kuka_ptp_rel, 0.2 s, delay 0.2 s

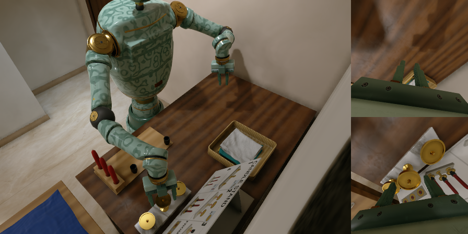R joints 61 38 -37 59 77 -104 70, 616 -438 101, 18 -10 -98, 53 85 1, 74. L joints 60 46 -55 124 109 -132 50, 438 206 179, 19 1 -98, 87 46 18, 24. Torso joints 313. Base. Camera 897 -651 897, -48 50 -72, 74 67 -2

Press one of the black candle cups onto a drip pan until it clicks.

R: PTP_REL {A1 -1.48, A2 2.94, A3 0.83, A4 7.15, A5 4.05, A6 -5.11, A7 6.14}
R: GRIP(68.6)
L: PTP_REL {A1 0.03, A2 0.00, A3 -0.03, A4 0.04, A5 0.03, A6 -0.02, A7 0.07}
